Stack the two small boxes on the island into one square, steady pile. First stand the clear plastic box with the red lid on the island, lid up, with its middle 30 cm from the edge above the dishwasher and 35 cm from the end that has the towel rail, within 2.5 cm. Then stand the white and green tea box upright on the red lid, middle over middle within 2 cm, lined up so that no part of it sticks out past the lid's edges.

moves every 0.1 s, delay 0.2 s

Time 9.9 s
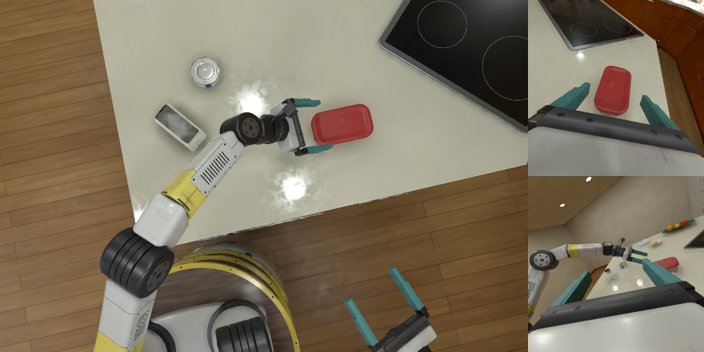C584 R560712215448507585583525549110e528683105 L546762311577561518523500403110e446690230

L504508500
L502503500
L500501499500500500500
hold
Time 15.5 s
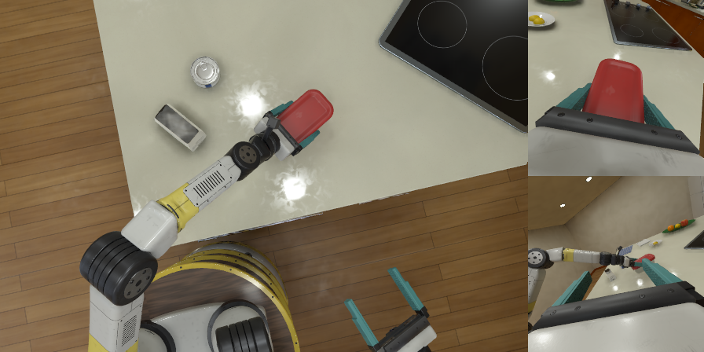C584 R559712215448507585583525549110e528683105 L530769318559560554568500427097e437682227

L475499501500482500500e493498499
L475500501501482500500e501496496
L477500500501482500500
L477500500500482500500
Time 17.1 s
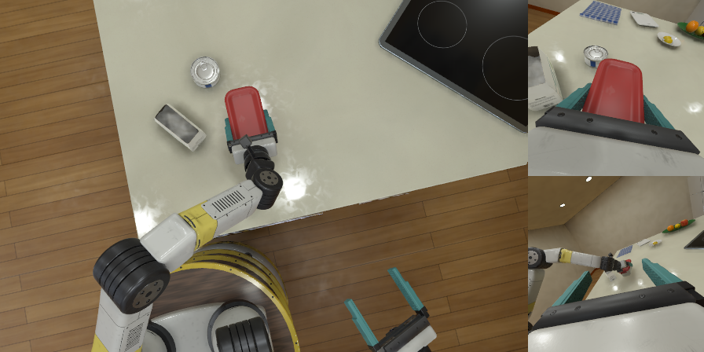C584 R559712215448507585583525549110e528683105 L490772319478560577596500527097e445683224

L494513498
L498513498
L499510499
L500507499
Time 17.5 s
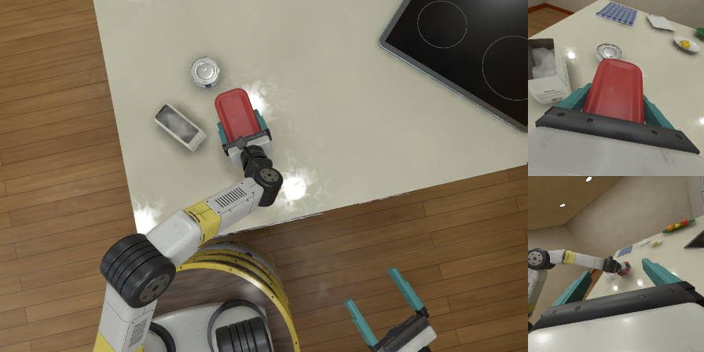C584 R559712215448507585583525549110e528683105 L486778319472560575594500535097e447685226

L500504499
hold
hold
L499500499500499500513
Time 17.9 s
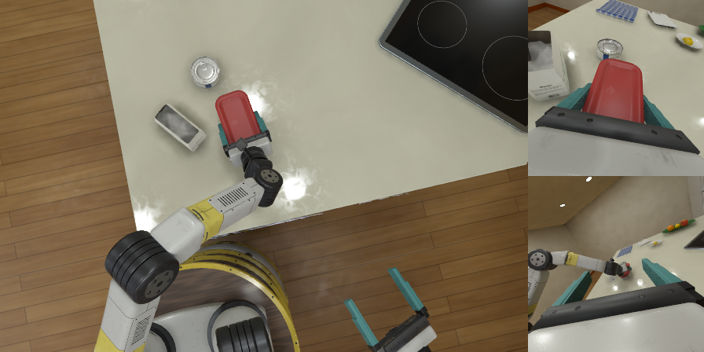C584 R559712215448507585583525549110e528683105 L486781319472560575594500534097e447687227

hold
hold
hold
hold
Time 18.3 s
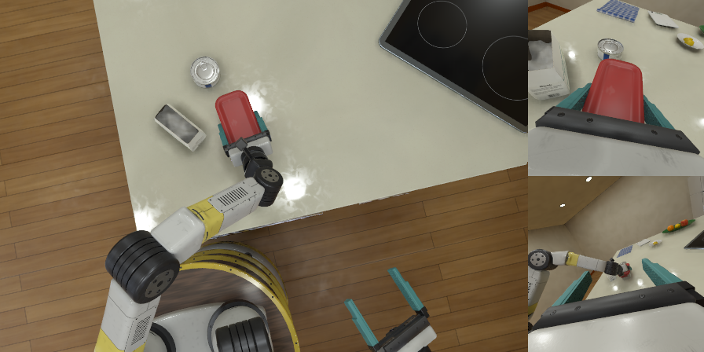C584 R559712215448507585583525549110e528683105 L486781319472560575594500535097e447687227

hold
L500495496
L502489491
L505482486
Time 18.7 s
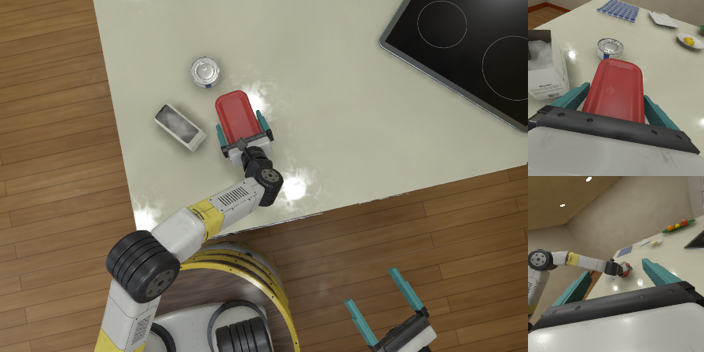C584 R559712215448507585583525549110e528683105 L486781319472560575594500535110e448687227

L506475481
L503469477500499500500
L497465475500497500500
L486469479499493500497
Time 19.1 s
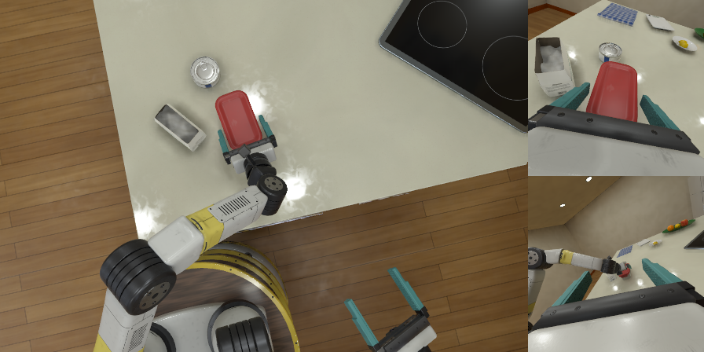C584 R559712215448507585583525549110e528683105 L488772313472560575594500535110e447682223

L472478487499488500500
L463487493499485500500
L459493496499484499500
L458496499499483499500
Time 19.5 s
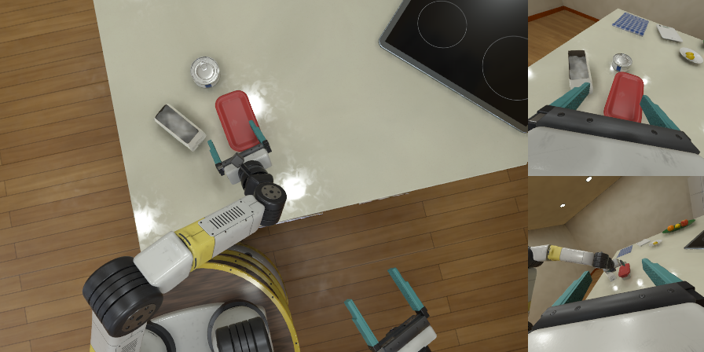C584 R559712215448507585583525549110e528683105 L478761305461561569587500549110e442673216

L459499500498484499497
L463502501498485499500
L466505502499487499497
L474507502500489500500
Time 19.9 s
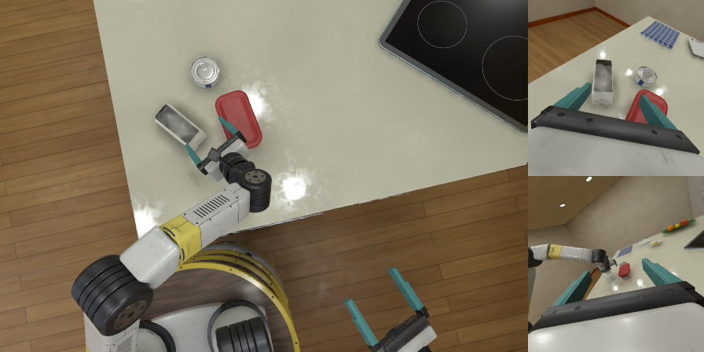C584 R559712215448507585583525549110e528683105 L462760305448563558575500567104e439673217

L480507503500491500497
L487507502500495500500
L492506501500497500497
L496503500
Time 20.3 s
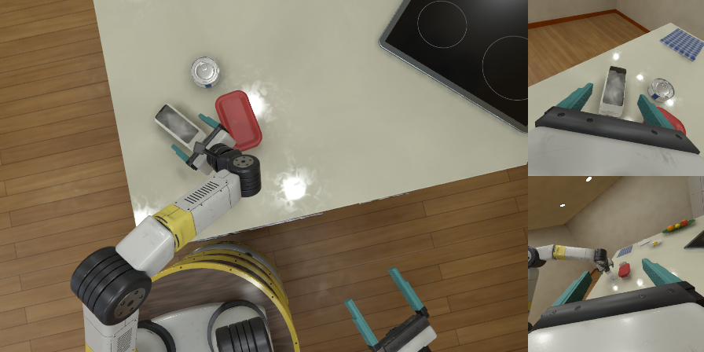C584 R559712215448507585583525549110e528683105 L452764307440564548563500577098e437676221

L498501500500499500497
hold
L500499499500500500497
hold
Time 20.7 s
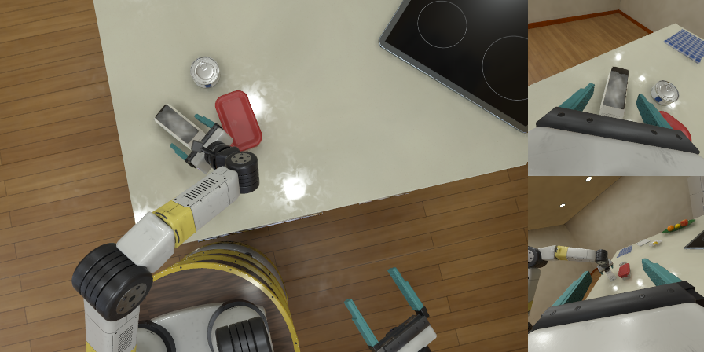C584 R559712215448507585583525549110e528683105 L451765307439564547562500579092e438677222

L499499498500501500497
hold
L499499499500500500497
hold
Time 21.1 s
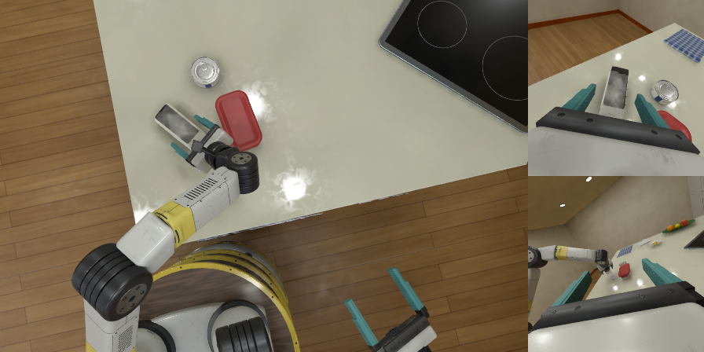C584 R559712215448507585583525549110e528683105 L451765307440564548562501578086e437677221

L499500499500500499497
L498502501498500496500
L496506503496501494500
L492514506496502494500
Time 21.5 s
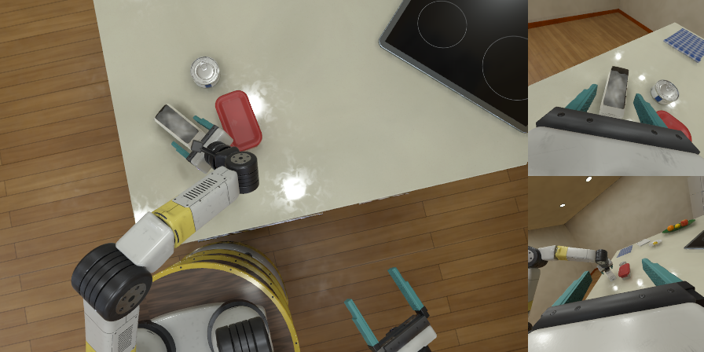C584 R560712215448507585583525549110e528683105 L451765307440565547562500578080e437677222

L489522508496501494497
L486527510497501496496
L484528511499501498497
L486525510
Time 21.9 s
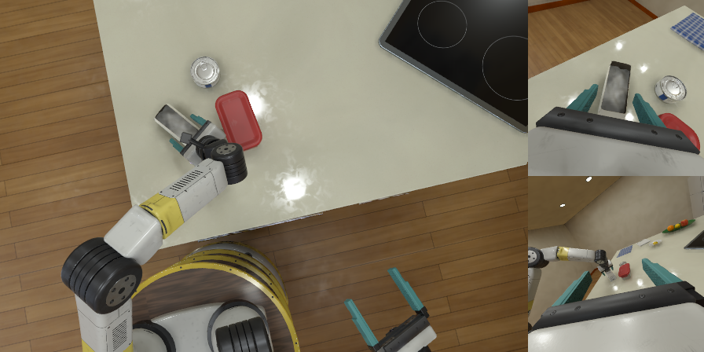C584 R559712215448507585583525549110e528683105 L446774312447573544564500577076e431680226

L488520508500500500497
L491514505
L494509503501500500497
L497504501
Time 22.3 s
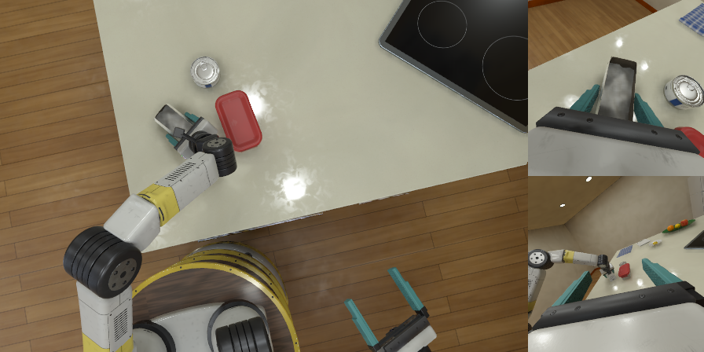C584 R559712215448507585583525549110e528683105 L441784316448573543564500577071e430684230

L498501500500500500497
hold
L499499499500500500497
hold
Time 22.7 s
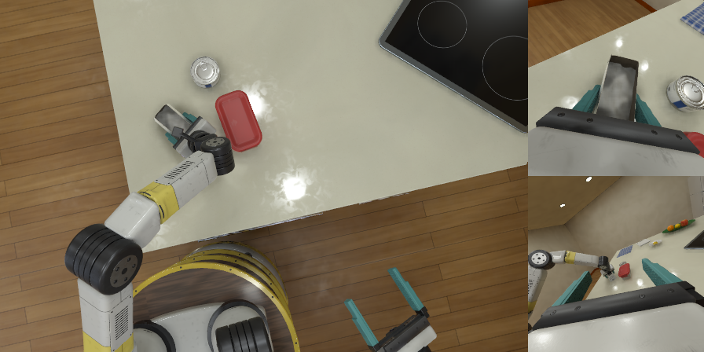C584 R559712215448507585583525549110e528683105 L441785316448573544564500577066e430685230

hold
L499490499
L499480499
L500470499
L500467499
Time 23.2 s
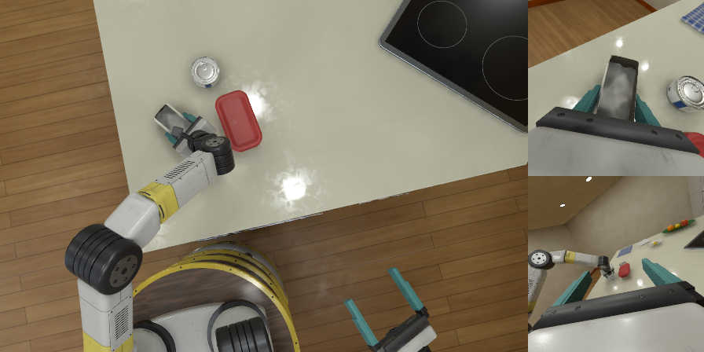C584 R559712215448507585583525549110e528683105 L441783316448573544564500577065e430683229

L499471499
L498480498
L499490499
L500496499
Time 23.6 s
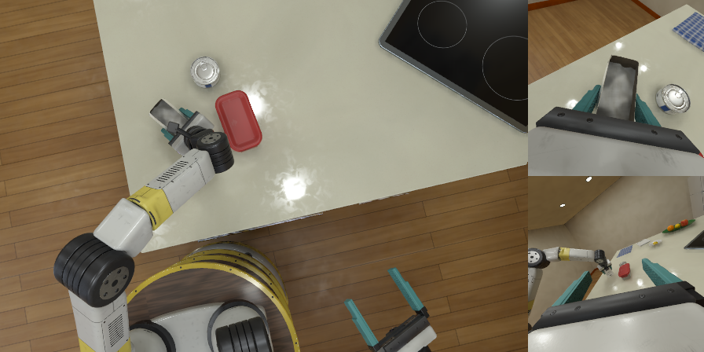C584 R559712215448507585583525549110e528683105 L441771316448573544564500577065e428679225

hold
hold
L505491500500503500500
L513484501500506500500
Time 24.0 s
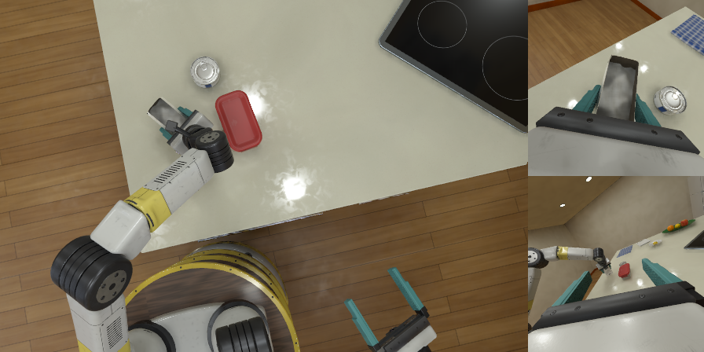C584 R559712215448507585583525549110e528683105 L441769316448573544564500577065e428678225

L522479501501509500500
L528479501501511500500
L536481502500514500500
L543485502500516500500
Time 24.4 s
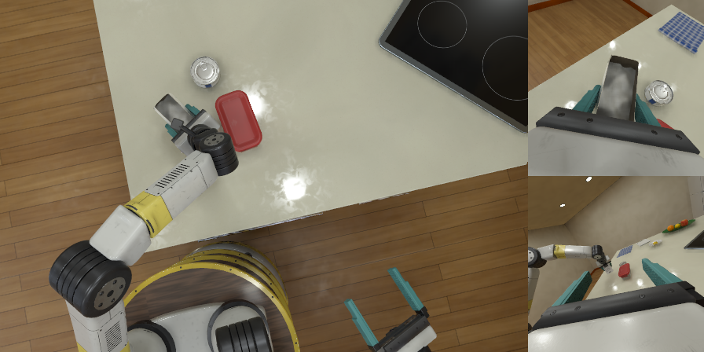C584 R559712215448507585583525549110e528683105 L450762317453573550573500568065e429676222

L547491502500516500500
L547496502500515499500
L543500502500514500500
L538503502501513500500
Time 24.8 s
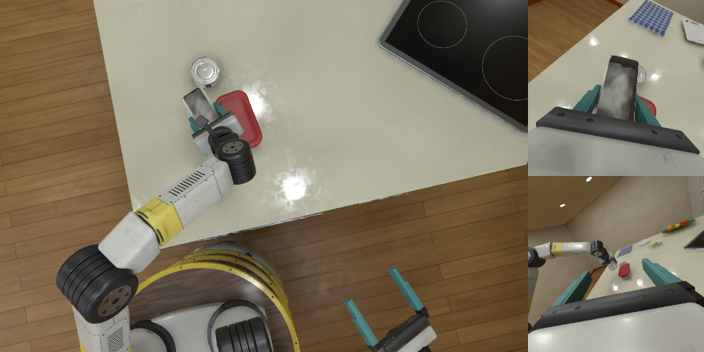C584 R560712215448507585583525549110e528683105 L470758319466573559587500549065e433676221

L532507501501510499500
L524510500500506499500
L513513500500503500500
L505514499
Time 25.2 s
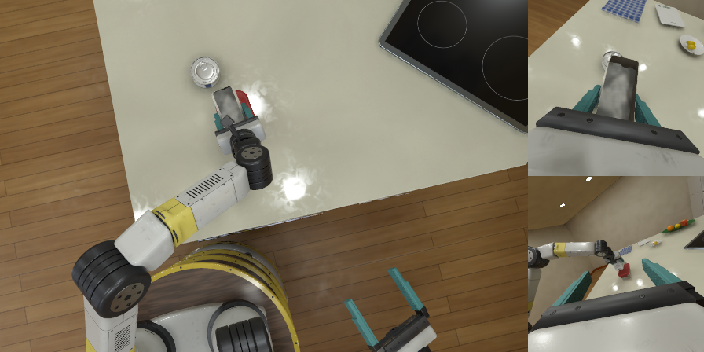C584 R559712215448507585583525549110e528683105 L484761320476573564593500536065e438679223

L500513498
L498510498
L498507499
L499504499
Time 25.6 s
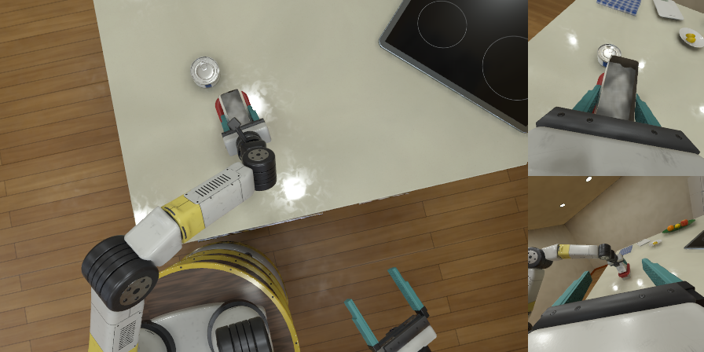C584 R559712215448507585583525549110e528683105 L485767320476573564594500535065e439681225

hold
hold
L500500499500500500540
L500500499500500500540
L499500498500500499540
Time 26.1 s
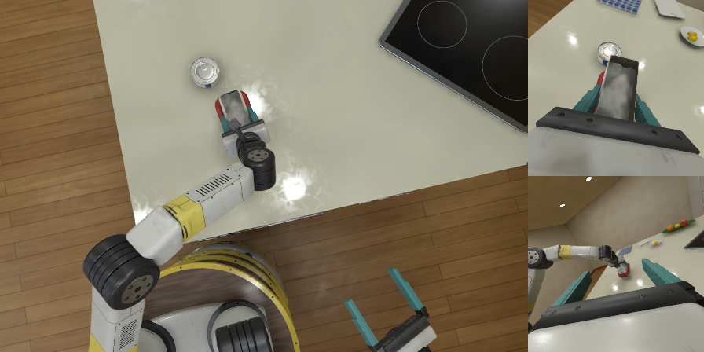C584 R559712215448507585583525549110e528683105 L485768320476573564594500535065e440682225

L499500498500500499540
L499500499500500500539
hold
hold
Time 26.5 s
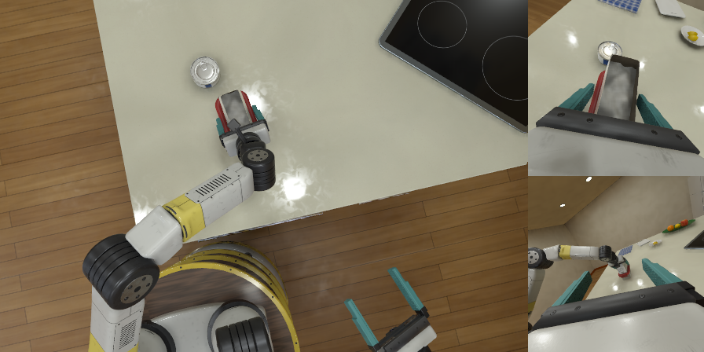C584 R559712215448507585583525549110e528683105 L485769320476573564594500535105e440682225

hold
L500495496
L502489492
L504482487
L505476482
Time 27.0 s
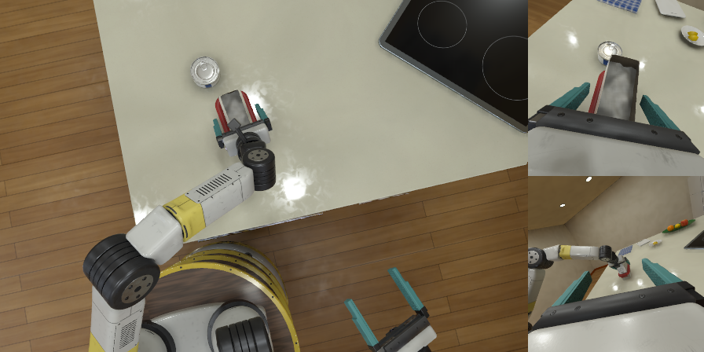C584 R559712215448507585583525549110e528683105 L486768319476573564594500535110e439681224

L506471478
L508466474
L509464473
L508464473500500500500
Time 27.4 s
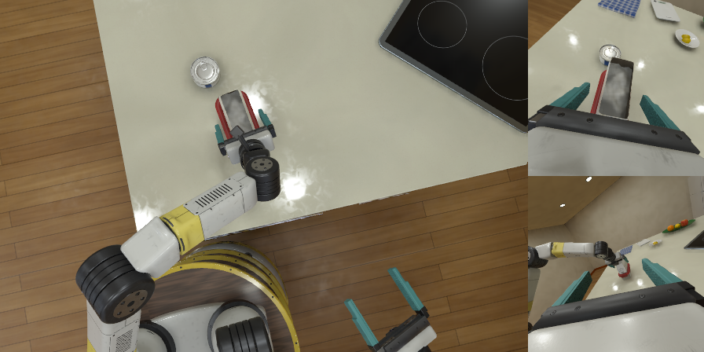C584 R559712215448507585583525549110e528683105 L488757311476573564594499535110e438674218

L508466475
L507471478
L505477482
L503483487
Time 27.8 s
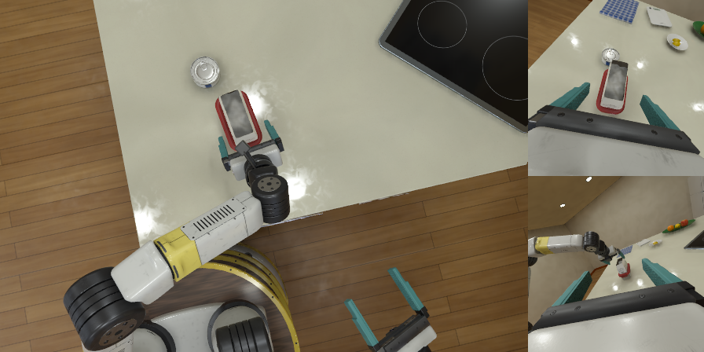C584 R559712215448507585583525549110e528683105 L492743302477573564594499535110e437668211

L502490492
hold
hold
hold
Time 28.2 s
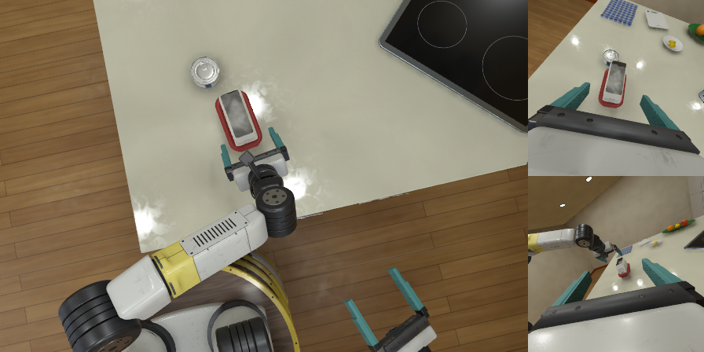C584 R559712215448507585583525549110e528683105 L494736296477573564594499535110e437666207

hold
hold
hold
hold
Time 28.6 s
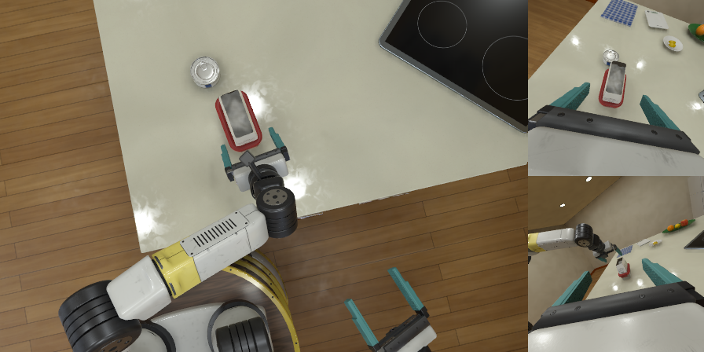C584 R559712215448507585583525549110e528683105 L494736296477573564594500535110e437666207

hold
hold
hold
hold
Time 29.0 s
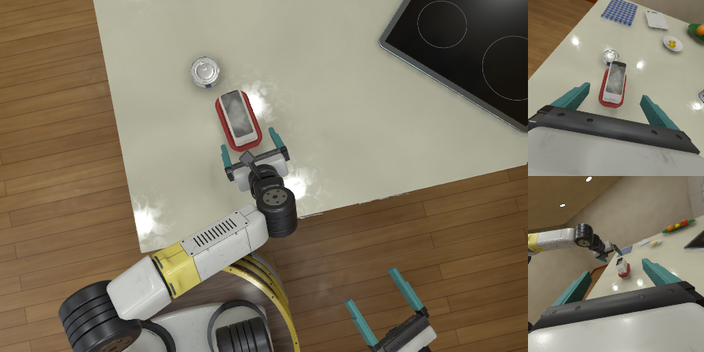C584 R559712215448507585583525549110e528683105 L494736296477573564594500535110e437666207

done
